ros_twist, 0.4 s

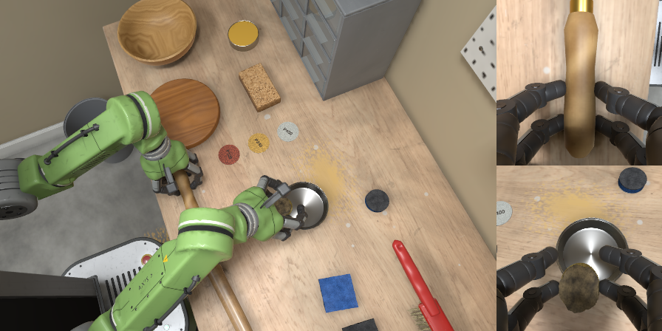R 635 -16 89, 58 16 -80, 24 -97 -3, 37, tips 18 -26 146, 18 26 146, -18 26 146, -18 -27 147. L 449 133 18, 5 -19 -98, -100 0 -5, 22, tips 18 19 146, 18 -19 146, -18 -18 146, -18 20 145. Camera 549 -166 823, 6 33 -94, 93 -36 -7

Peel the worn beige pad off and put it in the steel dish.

right_twist: {linear: {x: 0.090, y: -0.010, z: -0.021}, angular: {x: -0.03, y: -0.17, z: -0.08}}
right_gripper: {position: 0.037}
right_thumb: {thumb_x: 0.000, thumb_y: 0.000, thumb_z: 0.000}
right_index: {index_x: 0.000, index_y: 0.000, index_z: 0.000}
right_middle: {middle_x: 0.000, middle_y: 0.000, middle_z: 0.000}
right_ring: {ring_x: 0.000, ring_y: 0.001, ring_z: -0.002}
left_twist: {linear: {x: 0.000, y: 0.000, z: 0.000}, angular: {x: 0.00, y: 0.00, z: 0.00}}
left_gripper: {position: 0.007}
left_thumb: {thumb_x: 0.000, thumb_y: 0.000, thumb_z: 0.000}
left_index: {index_x: 0.000, index_y: 0.000, index_z: 0.000}
left_middle: {middle_x: 0.000, middle_y: 0.000, middle_z: 0.000}
left_ring: {ring_x: 0.000, ring_y: 0.000, ring_z: 0.000}
